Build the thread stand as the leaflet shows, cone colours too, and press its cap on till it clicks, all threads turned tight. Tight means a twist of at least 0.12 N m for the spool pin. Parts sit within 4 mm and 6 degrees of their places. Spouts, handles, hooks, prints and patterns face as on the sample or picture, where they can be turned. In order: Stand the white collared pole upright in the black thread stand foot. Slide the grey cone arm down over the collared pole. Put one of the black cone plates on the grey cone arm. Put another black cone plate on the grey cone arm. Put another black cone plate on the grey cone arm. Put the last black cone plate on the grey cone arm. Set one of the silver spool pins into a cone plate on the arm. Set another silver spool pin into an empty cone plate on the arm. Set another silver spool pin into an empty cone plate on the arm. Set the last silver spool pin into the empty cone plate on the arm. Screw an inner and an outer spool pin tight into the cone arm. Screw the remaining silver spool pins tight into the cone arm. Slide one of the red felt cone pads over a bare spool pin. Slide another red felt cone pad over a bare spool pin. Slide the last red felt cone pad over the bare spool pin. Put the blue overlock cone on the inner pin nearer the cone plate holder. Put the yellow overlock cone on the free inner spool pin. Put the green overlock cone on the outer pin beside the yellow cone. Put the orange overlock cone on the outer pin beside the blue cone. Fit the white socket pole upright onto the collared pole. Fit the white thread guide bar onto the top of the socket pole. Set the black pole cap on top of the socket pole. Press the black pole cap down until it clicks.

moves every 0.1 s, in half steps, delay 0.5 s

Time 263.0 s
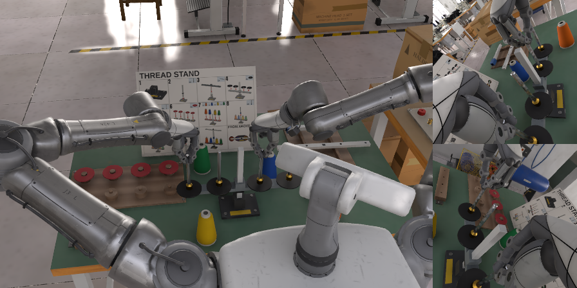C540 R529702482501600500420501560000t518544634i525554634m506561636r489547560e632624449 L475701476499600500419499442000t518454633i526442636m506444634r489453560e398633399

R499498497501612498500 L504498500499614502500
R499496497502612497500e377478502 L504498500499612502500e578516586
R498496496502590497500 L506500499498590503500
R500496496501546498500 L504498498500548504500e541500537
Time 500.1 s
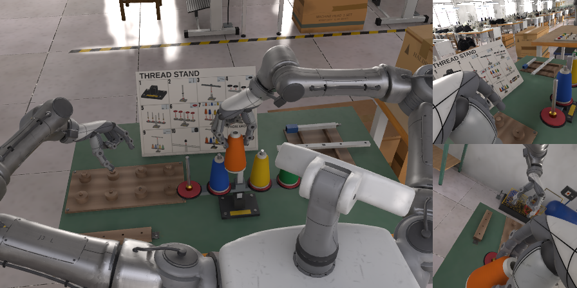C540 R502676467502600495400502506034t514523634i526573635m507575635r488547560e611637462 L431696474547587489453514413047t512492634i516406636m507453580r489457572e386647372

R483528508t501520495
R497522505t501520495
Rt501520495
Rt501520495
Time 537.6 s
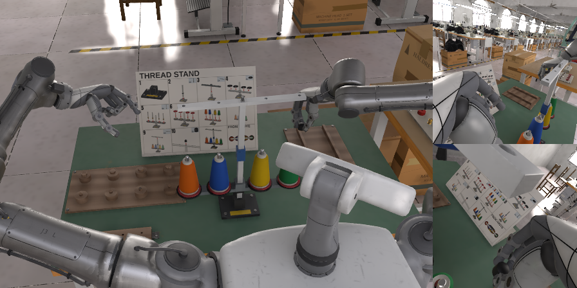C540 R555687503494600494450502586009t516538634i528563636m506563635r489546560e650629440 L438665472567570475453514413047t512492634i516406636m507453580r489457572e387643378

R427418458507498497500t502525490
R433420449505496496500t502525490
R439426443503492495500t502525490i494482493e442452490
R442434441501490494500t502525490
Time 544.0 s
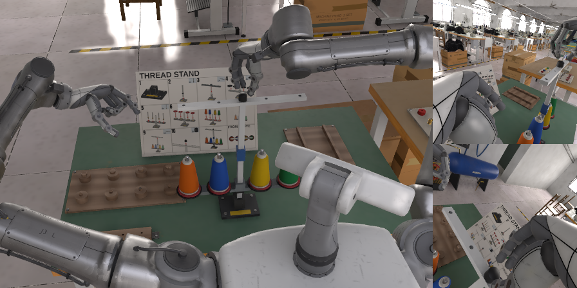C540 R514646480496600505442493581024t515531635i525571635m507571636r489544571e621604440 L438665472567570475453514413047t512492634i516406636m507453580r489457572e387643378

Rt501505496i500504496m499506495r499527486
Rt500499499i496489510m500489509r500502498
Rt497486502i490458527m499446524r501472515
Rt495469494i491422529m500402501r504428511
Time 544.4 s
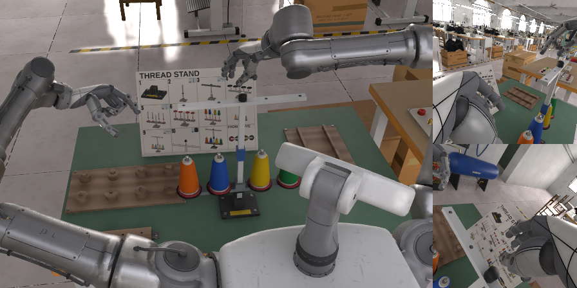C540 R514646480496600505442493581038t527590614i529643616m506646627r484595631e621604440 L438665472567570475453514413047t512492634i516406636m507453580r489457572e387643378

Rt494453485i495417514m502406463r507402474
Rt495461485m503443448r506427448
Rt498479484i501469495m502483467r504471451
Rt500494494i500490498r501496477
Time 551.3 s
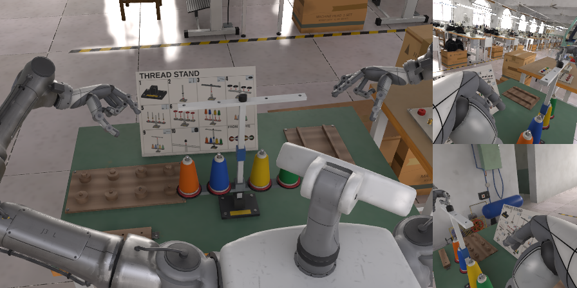C540 R588665489440570461435486574104t509490633i525608636m507613635r489543572e676643414 L439665472567570475453514413047t512492634i516406636m507453580r489457572e387644378

hold
hold
hold
hold
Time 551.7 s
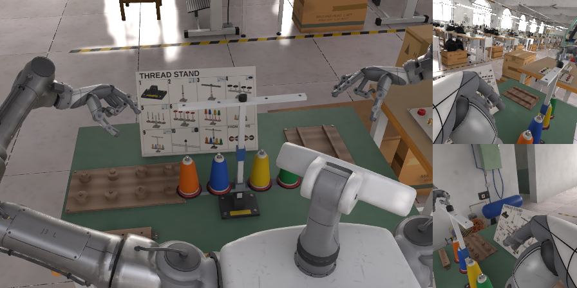C540 R588665489440570461435486574104t509490633i525608636m507613635r489543572e676643414 L439665472567570475453514413047t512492634i516406636m507453580r489457572e387644378

done
